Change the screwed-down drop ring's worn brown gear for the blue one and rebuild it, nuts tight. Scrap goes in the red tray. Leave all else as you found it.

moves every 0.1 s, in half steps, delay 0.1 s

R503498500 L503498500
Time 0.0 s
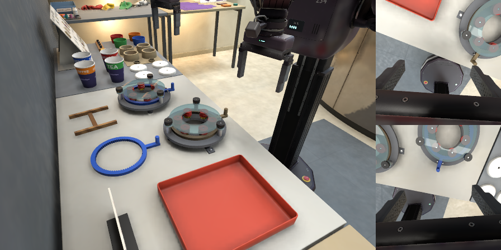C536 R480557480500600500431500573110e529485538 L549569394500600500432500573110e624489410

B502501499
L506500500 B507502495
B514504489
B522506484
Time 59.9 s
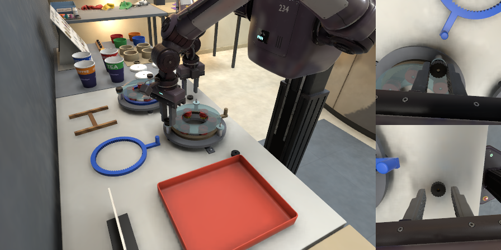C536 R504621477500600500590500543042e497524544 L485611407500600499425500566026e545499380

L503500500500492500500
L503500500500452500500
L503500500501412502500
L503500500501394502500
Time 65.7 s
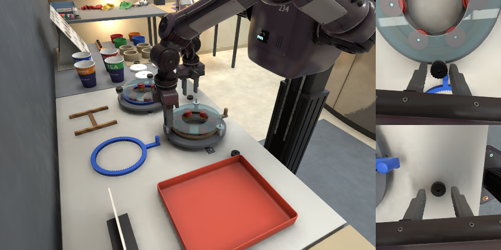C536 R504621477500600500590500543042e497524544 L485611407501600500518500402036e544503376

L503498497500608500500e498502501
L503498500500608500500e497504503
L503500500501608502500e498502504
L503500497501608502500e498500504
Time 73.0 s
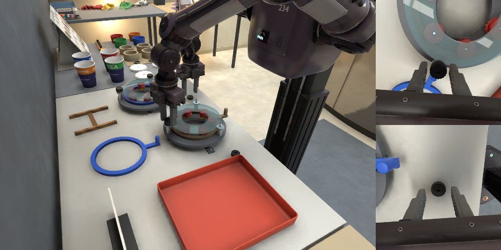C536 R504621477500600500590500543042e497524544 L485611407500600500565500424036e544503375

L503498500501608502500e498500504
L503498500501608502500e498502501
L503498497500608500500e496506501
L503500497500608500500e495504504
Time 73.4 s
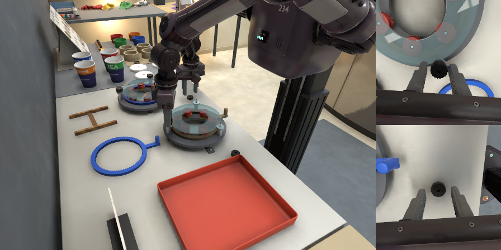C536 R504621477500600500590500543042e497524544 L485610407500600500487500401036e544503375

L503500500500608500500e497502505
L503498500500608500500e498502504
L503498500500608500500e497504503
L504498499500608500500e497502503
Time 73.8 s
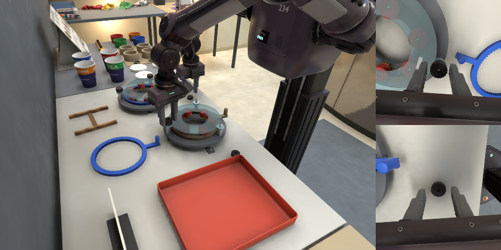C536 R504621477500600500590500543042e497524544 L485611407500600500418500443036e544503376

L502498499501608502500e498500504
L502500499500608500500e498502504
L504500499500610500500
L503498500500602500500
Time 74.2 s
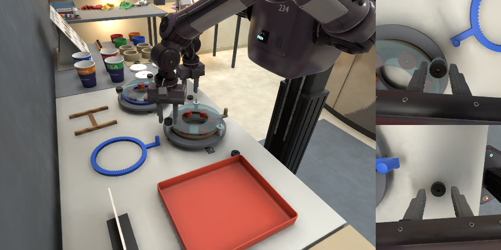C536 R504621477500600500590500543042e497524544 L485611407500600500403500523036e544502376

L503498500500562500500
L504498499
L503498497
L502498499500500500473
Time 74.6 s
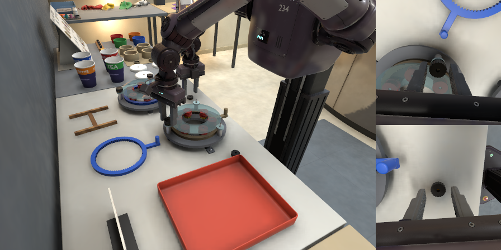C536 R504621477500600500590500543042e497524544 L485611407500600500425500566036e545499379

hold
hold
hold
hold
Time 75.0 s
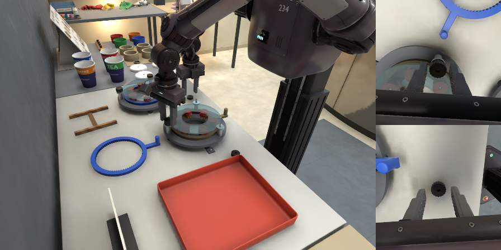C536 R504621477500600500590500543042e497524544 L485611407500600500425500566032e545499379

hold
L502498499501492502500
L502498499501452502500
L502498499500412500500
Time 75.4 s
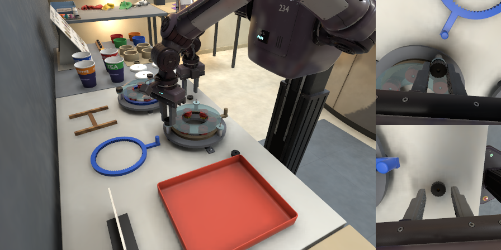C536 R504621477500600500590500543042e497524544 L485611407500600500424500565026e545499379

L502498499500396500500
L502498499501392502500
L503498500500392500500
L504498499500392500500
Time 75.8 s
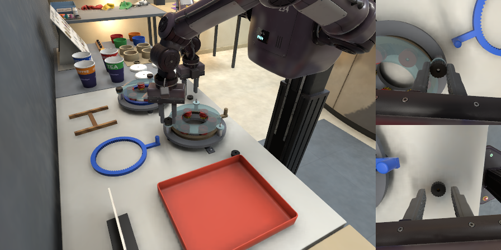C536 R504621477500600500590500543042e497524544 L485611407500600500400500496026e544505373

L504498499500392500500
L504498499500392500500
L504498499500392500500
L504498499500390500500
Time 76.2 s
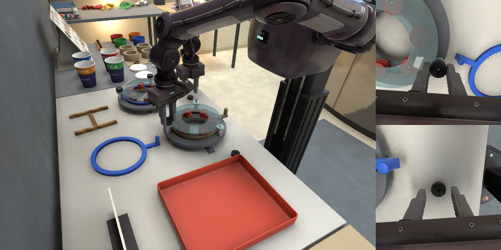C536 R504621477500600500590500543042e497524544 L485611407500600500436500423026e543512369

L506498500500392500500e496526493
L506498500500392500500e496512501
L506498500500392500500e497500505
L506498500500392500500e497500505
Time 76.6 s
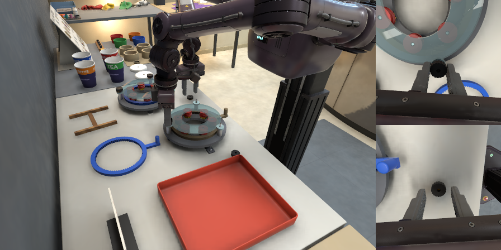C536 R504621477500600500590500543042e497524544 L485611407500600500515500401026e543517366

L504498502500392500500e495500509
L504498502500392500500e497502505
L504498502500392500500e495502507
L504498502500392500500e496496508
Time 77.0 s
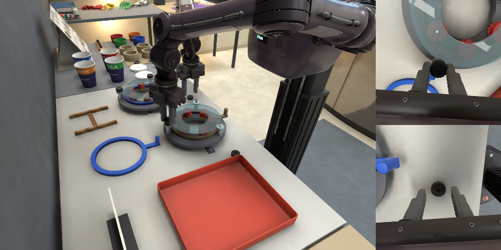C536 R504621477500600500590500543042e497524544 L485610407500600500584500445026e543517366

L504498502500392500500e497502505
L504498502502392499500e495504507
L504498502502392499500e497502505
L503498503500392500500e497502505
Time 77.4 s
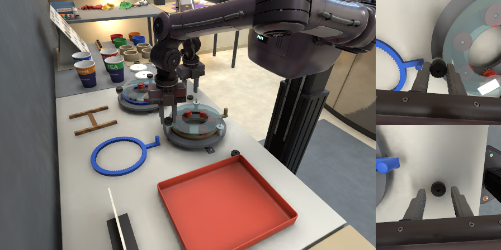C536 R504621477500600500590500543042e497524544 L485610407500600500597500526026e543516367

L503498503502392499500e497502505
L503498503502392499500e497506503
L501498502502392499500e497500505
L501498502502392499500
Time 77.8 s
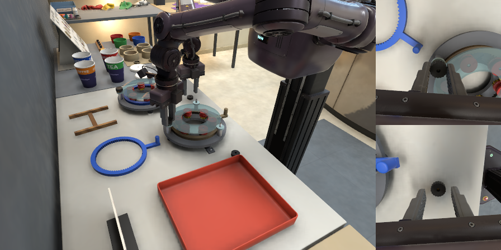C536 R504621477500600500590500543042e497524544 L485610407500600499546501589026e543517367

L501498502500392500500e497520497
L501498502501400502500
L501498502501438502500
L503498500501478502500
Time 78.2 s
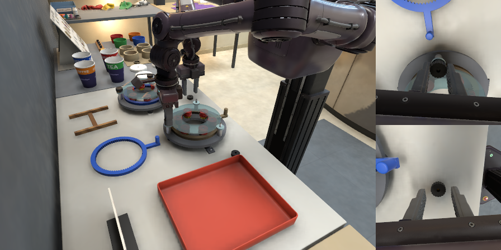C536 R504621477500600500590500543042e497524544 L485610407500600500468500595026e543520366

hold
hold
L501498502500502500510
hold
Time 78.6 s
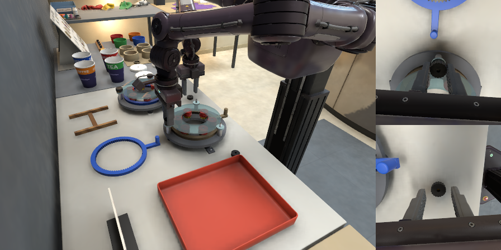C536 R504621477500600500590500543042e497524544 L485610407500600500459500591026e543521365

L501498502501500502500
hold
L503500497
hold
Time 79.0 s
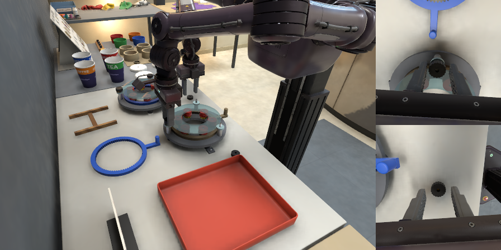C536 R504621477500600500590500543042e497524544 L485610408500600500459500591036e543521366

L503498497500508500500
L504498499500546500500
L503498500500588500500e499476511
L503498500500606500500
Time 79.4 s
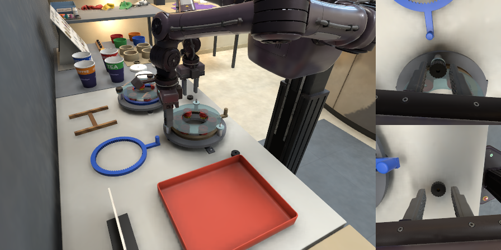C536 R504621477500600500590500543042e497524544 L485610407500600500483500598036e543520366

L503498500500608500500
L503500497500608500500e500474516
L503498497501608502500
L503498500501608502500e501470520
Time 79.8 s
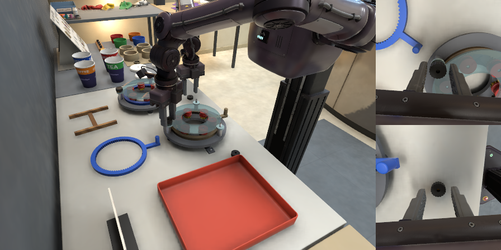C536 R504621477500600500590500543042e497524544 L485610407500600500561500579036e543513368

L503498500500608500500
L502498499500608500500
L504498499500608500500
L503498497500608500500e501472526
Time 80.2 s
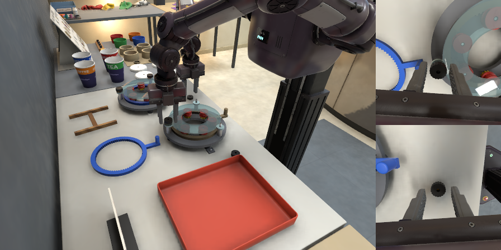C536 R504621477500600500590500543042e497524544 L485610407500600500600500507036e544507372

L504500499500608500500e500482518
L503498500501606502500e500498506
L502498499501606502500e500502503
L503498497500608500500e497504503
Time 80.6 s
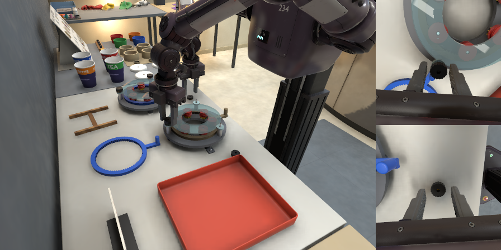C536 R504622477500600500590500543042e497524544 L485610407500600500572500431036e544503375

L504500499500608500500e496506501
L503500500501608502500e497506500
L502498499501608502500e497504500
L502498499500608500500e498500504
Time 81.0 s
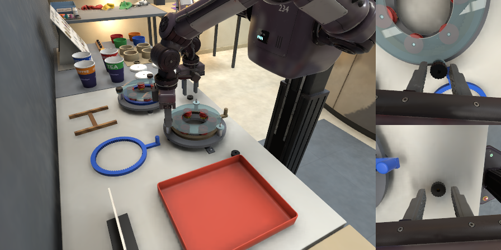C536 R504621477500600500590500543042e497524544 L485610407500600500497500400036e544503375

L503498500500608500500e497502505
L503498500500610500500e497504503
L502498499500602500500e497504503
L503500497500562500500
